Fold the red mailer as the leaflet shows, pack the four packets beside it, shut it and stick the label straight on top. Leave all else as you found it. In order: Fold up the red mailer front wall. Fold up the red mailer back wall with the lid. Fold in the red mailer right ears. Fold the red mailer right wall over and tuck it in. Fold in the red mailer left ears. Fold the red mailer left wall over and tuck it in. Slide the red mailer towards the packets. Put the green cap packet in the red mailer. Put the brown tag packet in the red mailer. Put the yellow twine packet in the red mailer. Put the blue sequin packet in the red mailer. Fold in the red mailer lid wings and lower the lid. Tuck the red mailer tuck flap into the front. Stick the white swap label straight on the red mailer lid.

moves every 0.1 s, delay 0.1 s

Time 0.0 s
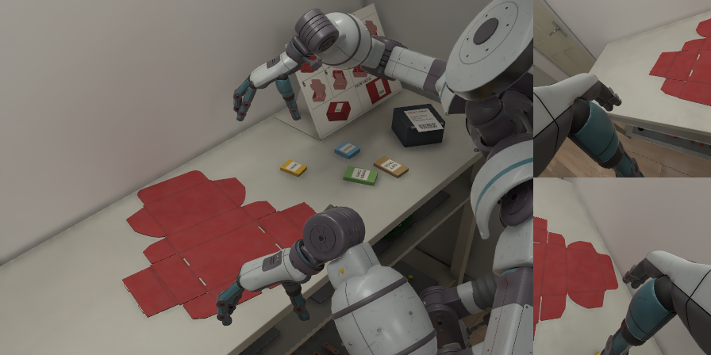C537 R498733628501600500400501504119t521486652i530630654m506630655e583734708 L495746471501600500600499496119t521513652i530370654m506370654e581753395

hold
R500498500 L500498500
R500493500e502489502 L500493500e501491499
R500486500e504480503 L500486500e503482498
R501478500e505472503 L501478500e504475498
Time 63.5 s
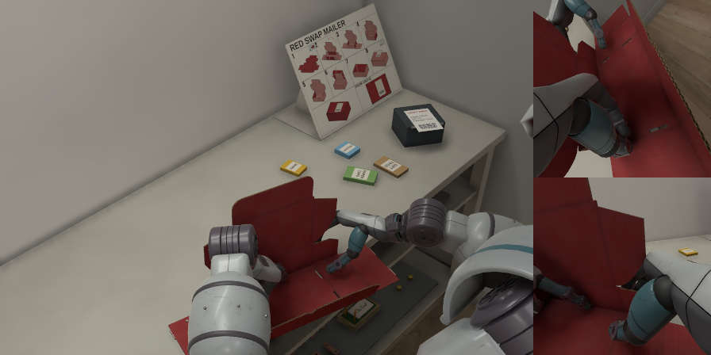C537 R528775539435573477450482585050t521523653i530595655m506593654e687768508 L485782508466594504430478432061t519466656i529450644m507319634e485741382

R464500486500519499500i500497499e437530435 Lm498499500
R463502490501517498500i500497499e440521450 Lm498499500
R473501494501511497500e459510475
R490502498502503497500e486502498 Lt498485497i500507496m501499500
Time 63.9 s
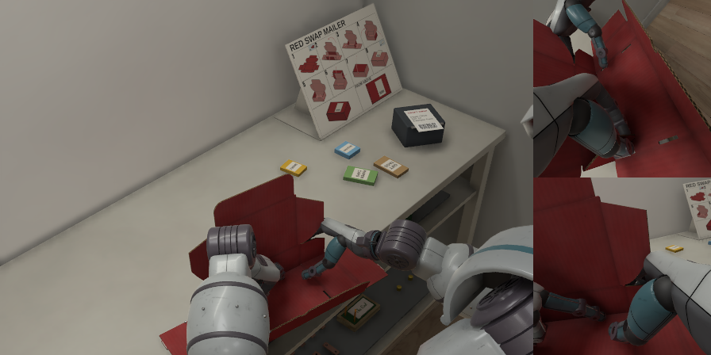C537 R515774536430571493473483595049t521523653i530592654m506594655e666781482 L484781508467594504430478431064t521469656i529450644m504319634e485741381

R512502501501492497500e520494521 Lm504500500
R529503504501482497500e544487535
R538501512501477498500e553480546
R537500521501476499500i500499501e551474553
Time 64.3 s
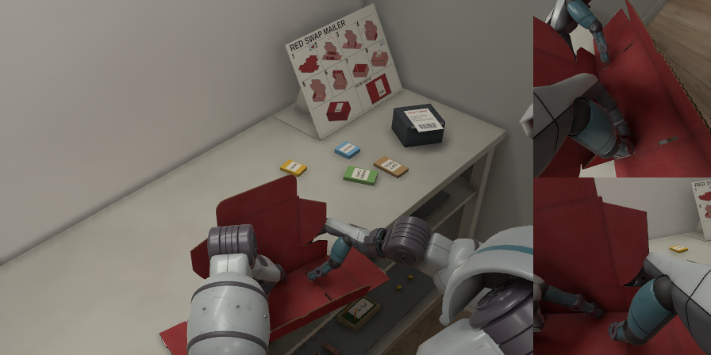C537 R522775536433573485461483590050t521523653i530593654m506594655e671779486 L485782508466594503430478432065t521469656i529451644m509317633e485741382

R530499532500476499500e542468562
R522499537500478499500e530466562
R513499527499486500500i500500499e516476542
R505500512499494500500i500501500 Lm496503503
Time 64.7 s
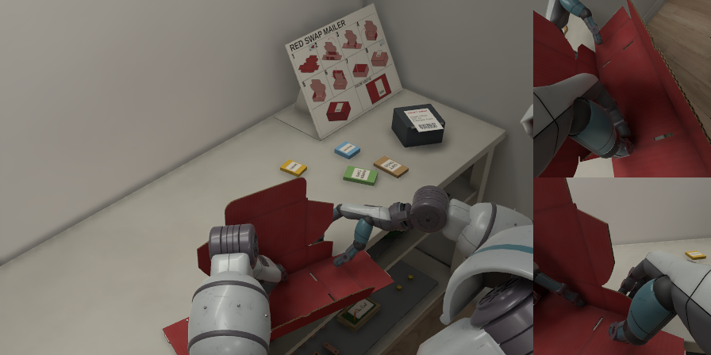C537 R533775547441574466435482574049t521523653i530592655m506593654e688768508 L485782508466594503430477432063t519467656i529451644m508317632e485741382

Lm495504503
Ri500501500 Lm493504503
Lm493504502
Lm496504502
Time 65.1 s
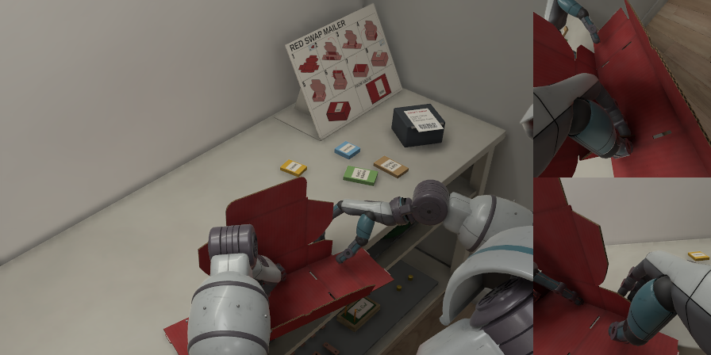C537 R534775548442573464433483573049t521523653i530593655m506593654e689765513 L485782508466594503430477432062t519467656i529451644m504319634e485741382

Lm500502502
R500501501
hold
hold
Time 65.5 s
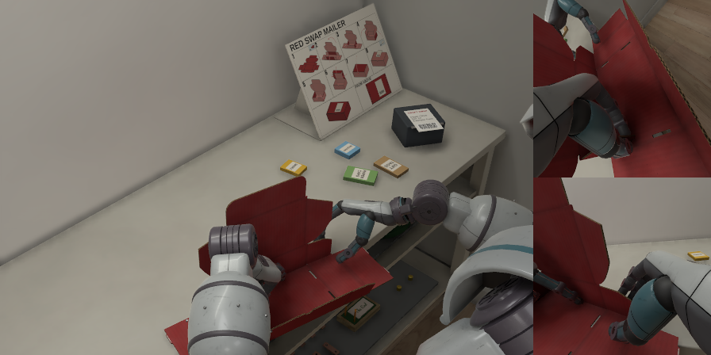C537 R534775548442573464434483573049t521523653i530593654m506593654e689765513 L485782508466594503430477432061t519467656i529451644m503320635e485741382

hold
R494501508498506498500 L498503500499500500500
R489502514496511497500 L498504500500500499500
R485502517495514497500 L498504500m504498498
R485502517496513497500 L498503500500500499500m507496497
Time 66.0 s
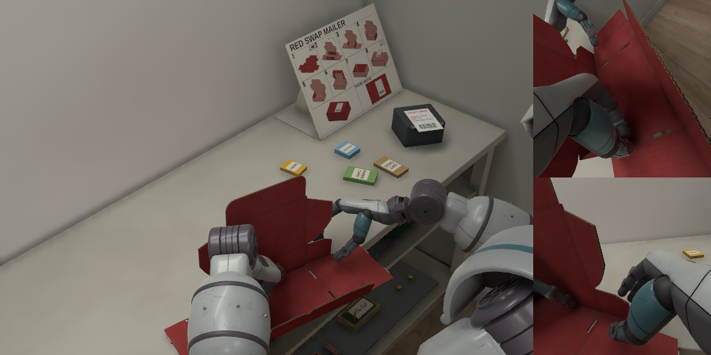C537 R532776551441573466439486578049t521523653i530593654m506593654e685768510 L485782508467594504430478432061t519467656i529451644m503321635e485741381

R484502520497506497500
R483501522499498498500 Lm501499499
R482500524500492500500 Lm498502501
R482500521500490500500 Lm497502501
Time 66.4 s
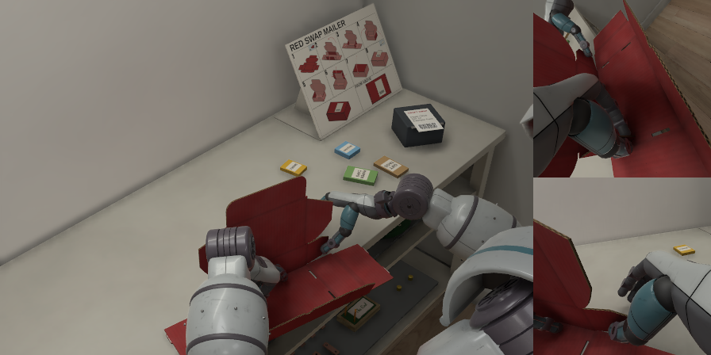C537 R526776559441574468445492583050t521522654i530593654m506593654e674771511 L485782508468594505430479432063t519467655i529451644m509317632e485741381

R482500519500490500500
R483499517501491500500
R485500514500492500500
R488500512500493500500t500502499
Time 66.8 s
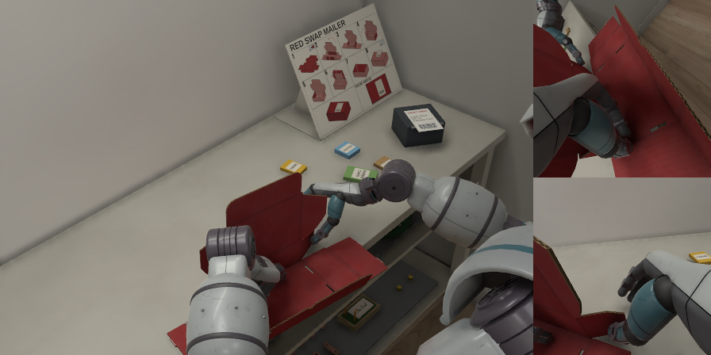C537 R519776567446574461434492575051t521522654i530593654m506593654e669764524 L485782508467594505430479432062t519467655i529451644m507319634e485741381

R493500507
L500504501499500500500
R504500497 L501504502496499504500
R508500495 L501505502492497508500
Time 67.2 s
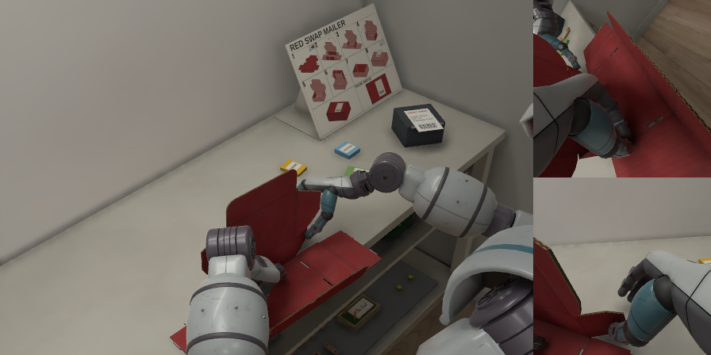C537 R516776570448574457430492570050t521523653i530593654m506593654e666762530 L485782508467594505430479432062t519467656i529451644m506319634e485741381

R511501493 L502505503489496510500
R511501494 L501508503488496511500m500503504
R507501497 L501510502489497510500
Rt500499501 Lm500506507
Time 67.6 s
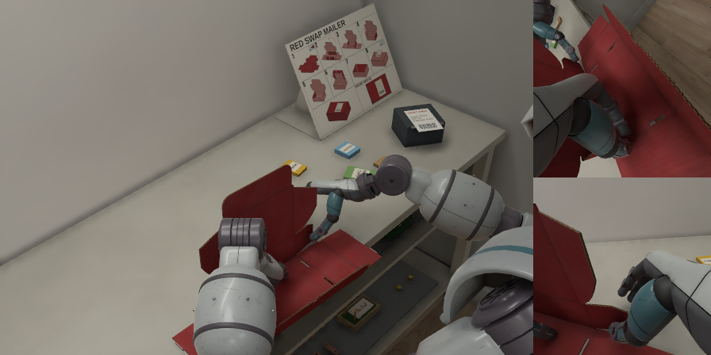C537 R519776567448574458430491571049t521523653i530593654m506593654e670762528 L485781509460592498434469431065t518467655i529449645m506313628e484741386

Lm501510510
Lm502512512
hold
hold
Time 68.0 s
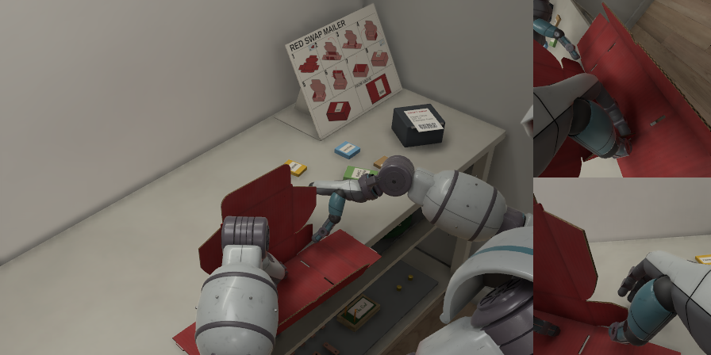C537 R520776566448574458430491571050t521522654i530593654m506593654e671762528 L485780509459591498435469431065t518466655i529449645m505313628e484741386

hold
hold
R499501502
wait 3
R511498490500503500500
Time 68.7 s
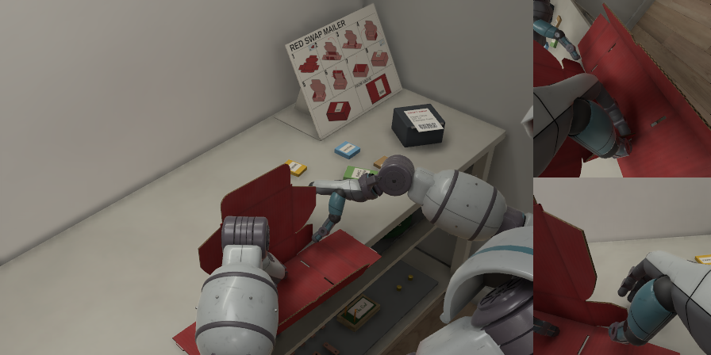C537 R520776567448574457430491571050t521522654i530593654m506593654e670762528 L486780509459591498434469431065t518466655i529449645m506314630e484741386

R523496478500506501500
R526498471503505503500
R520501471506502506500
R514503472505500505500
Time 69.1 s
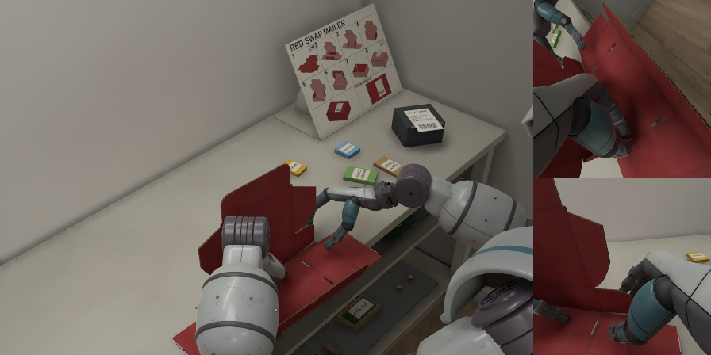C537 R528774558444574463434487574050t521522654i530593654m506593654e679765520 L486780509459591498435469431065t518466655i529449645m506314630e484741386

R511504471502501502500
R504502470500504500500
R496502467500508500500i500498500
R487502467500513500500i500497500
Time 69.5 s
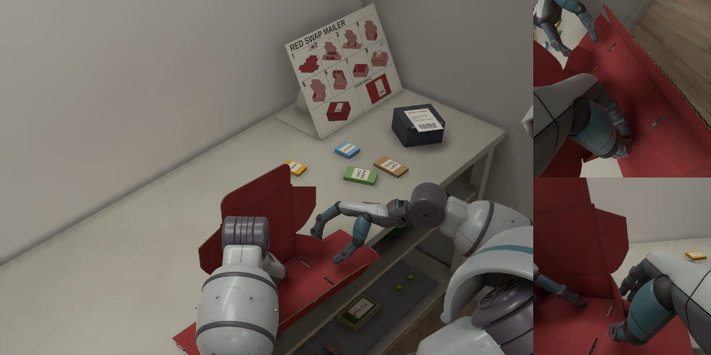C537 R531775546440573468438483576051t521522654i530595655m506593654e686769508 L486780509459591498435469431065t518466655i529449645m506314630e484741386

R479502469500516500500
R472501475500518499500e451526428
R467501481500519499500e450518444
R464501489500520499500e452511463
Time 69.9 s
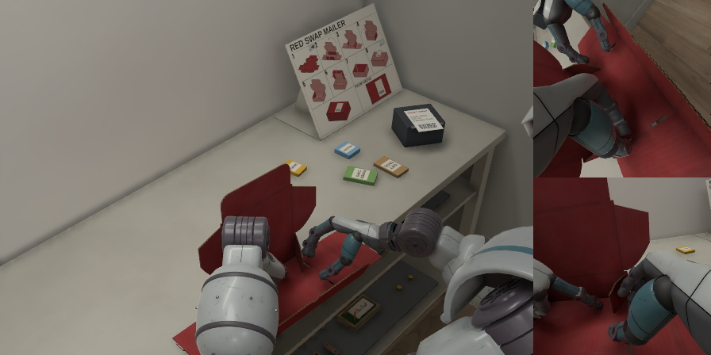C537 R523775536434573482457483588050t521522654i530592655m506593654e672780481 L486780509459591498435469431065t518466655i529449645m506314630e484741386

R464501496500518500500e456506478
R475500500500512500500e470503489
R491501501500503500500
R513501503501492500500i501501500
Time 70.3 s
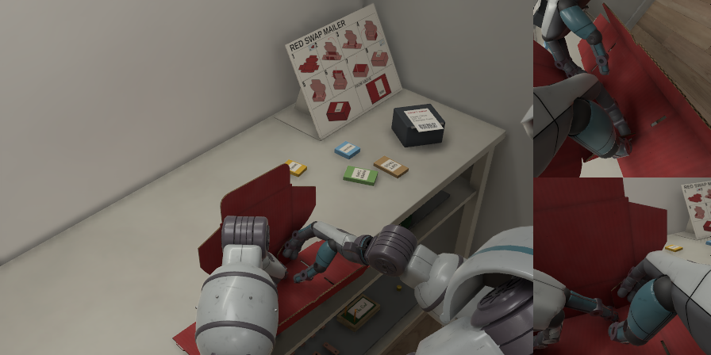C537 R512775534432573496476483596049t521522654i530592655m506593654e656783470 L486780509459591498435469431065t518466655i529449645m506314630e484741386

R530502505500484500500e550490542
R538502513500479500500i501502500e558485550
R537501522499477500500i500502500e553480554
R530501532499476500500i499501500e543475561
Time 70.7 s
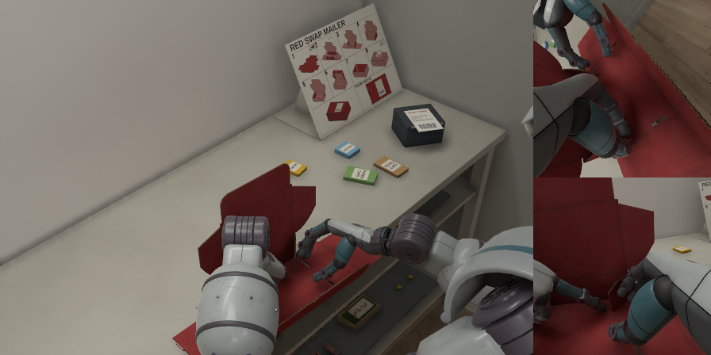C537 R524775536434573482456482588050t521522654i531593655m506593654e671780483 L486780509459591498435469431065t518466655i529449645m506314630e484741386

R523500537499477500500e532473562
R514499529500484500500e518480544
hold
R500500503
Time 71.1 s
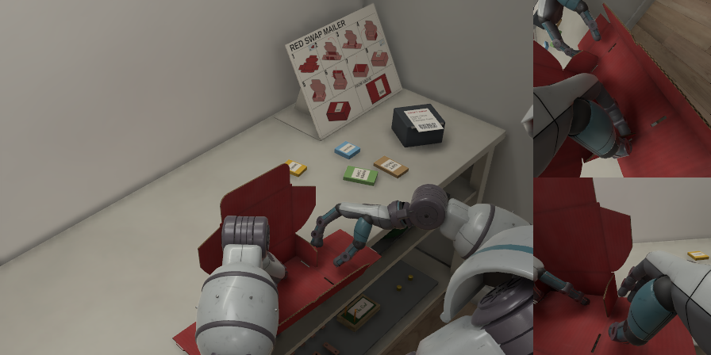C537 R532775546442574466435482574050t521522654i530593654m506593654e684771504 L486780509459591498435469431065t518466655i529449645m506314630e484741386

R499501501499500500500 L497513499
hold
hold
R518502505499504500500
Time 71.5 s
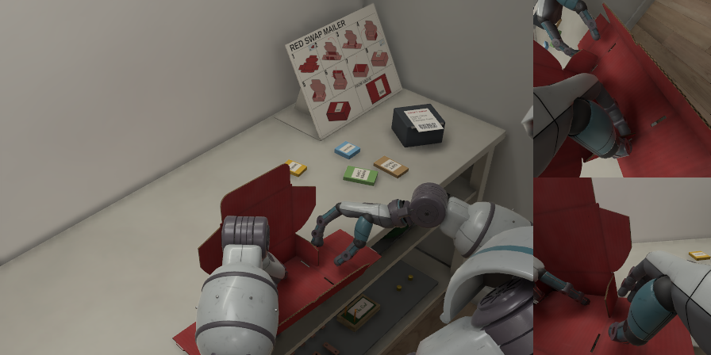C537 R532775547441573465435483574050t521522654i530593654m506593654e685770505 L486780509459591498435469431065t518466655i529449645m506314630e484741386

R537503507499508499500
R548505503499510499500
R545505497499510499500
R537507485498510499500
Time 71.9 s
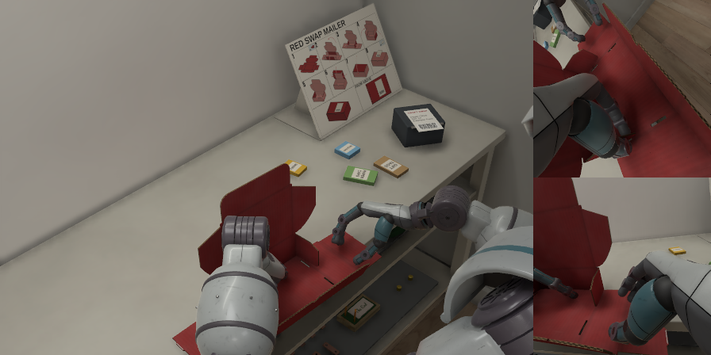C537 R547776548439573471442484580050t521522654i530593654m506593654e694769498 L486780509459591498435469431065t518466655i529449645m506314630e484741386

R526507475499509499500
R504507468499506499500
R484506470499504499500
R474505487499507499500
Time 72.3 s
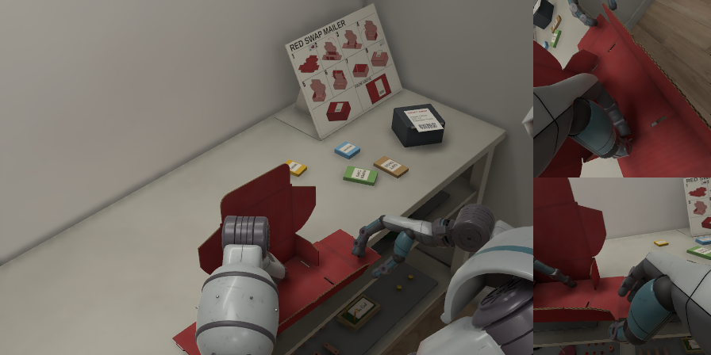C537 R554778538436573476451486586050t521522654i530593654m506593654e701771478 L486780509459591498435469431065t518466655i529449645m506314630e484741386

R475502506500510500500
R474501517500503500500
R470501518500492500500
R466501515500485500500
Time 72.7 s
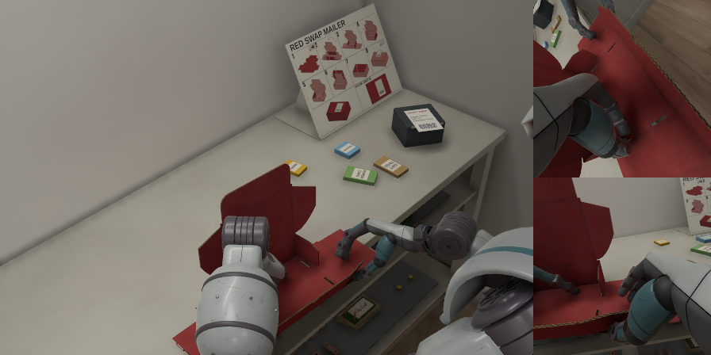C537 R543778539435573480457486589051t521521654i530593654m506593654e687777470 L486780509459591498435469431065t518466655i529449645m506313629e484741386

R464501508500482500500t501502499
R464501498500484500500
R467501490500487500500t501503499
R472501482500492500500
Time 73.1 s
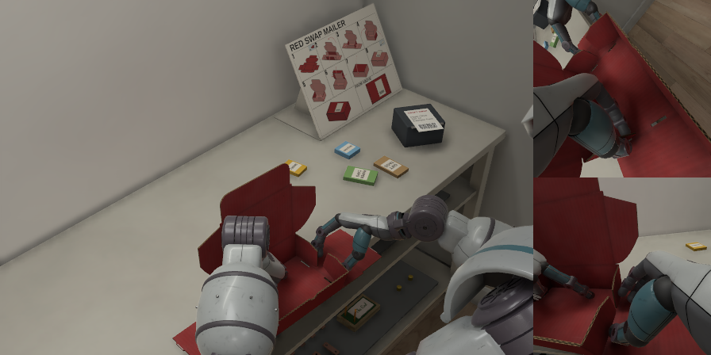C537 R530779540441574466438486577051t520522653i530593654m506593654e681775495 L486780509459591498435469431065t518466655i529449645m506314630e484741386

R479500477
R487501472
R494501472t502500501
R498501482i501500500
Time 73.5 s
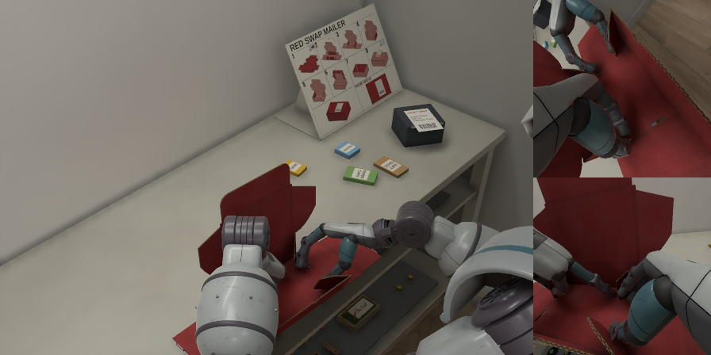C537 R523779530443574463434486574048t521524652i529593654m506593654e675776495 L486780509459591498435469431065t518466655i529449645m506314630e484741386

R499501496
R500502513t501499500
R503502527t500498500
R510501532i499500500
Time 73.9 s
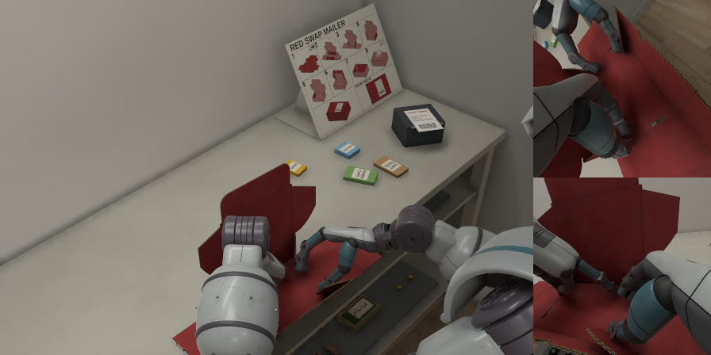C537 R523778530443574464434486574048t523524653i530593654m506593654e674777492 L486780509459591498435469431065t518466655i529449645m506314629e484741386

R517501530
R524501522t499499500
R530500517500501499500
R535492515500507493500
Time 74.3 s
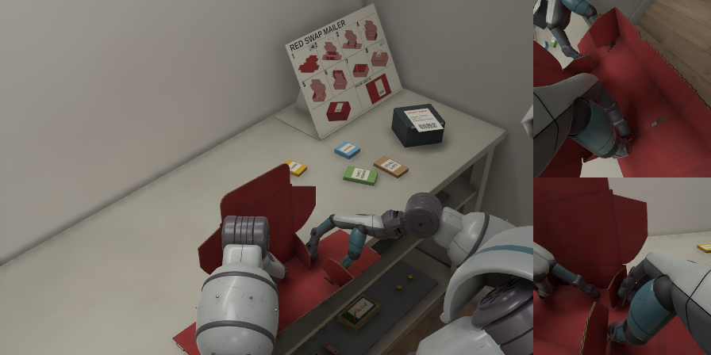C537 R530778540443574464434486574050t522523653i529593654m506593654e681773500 L486780509459591498435469431065t518466655i529449645m506314630e484741386

R539482516500515486500
R540476517500520483500
R539477516500519483500
R525486511500512488500
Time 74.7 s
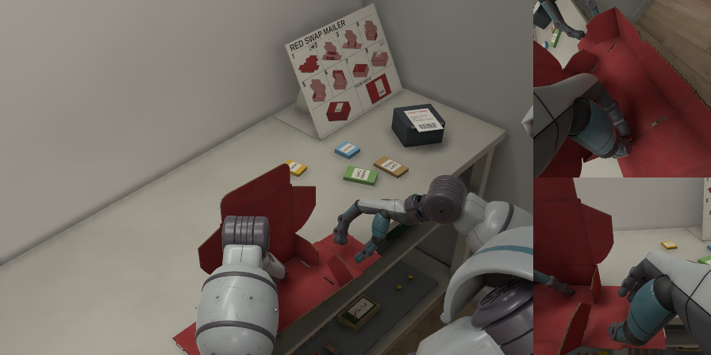C537 R547772547450583474449496586050t522523653i529593654m506593654e686772498 L486780509459591498435469431065t518466655i529449645m506314630e484741386

R510494506500505494500
R500501502
hold
hold
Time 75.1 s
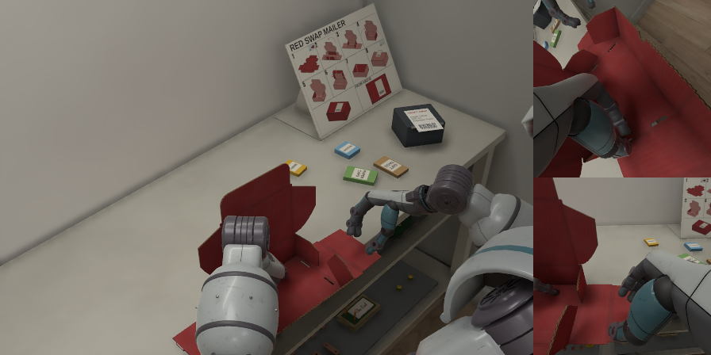C537 R552769549455586478455500589050t522523653i529593654m506593654e685772498 L486780509459591498435469431065t518466655i529449645m506314630e484741386

hold
R511505496508508498500t500498500i500502500m500502500
R523509490517517496500t500495500i500505500m500505500
R528512488522522496500
